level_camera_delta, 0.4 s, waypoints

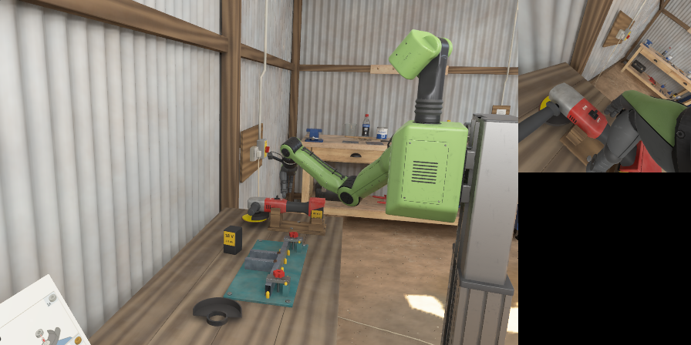R 113 441 1667, -3 100 -9, 4 9 99, 91, tips 15 -5 124, 21 100 126, 4 102 126, -12 102 122. Base. Camera 1405, 0 21 98, 100 -2 0

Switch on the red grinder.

R490519502499498501480t500510500i500490500m500487500r500488500 B500500500
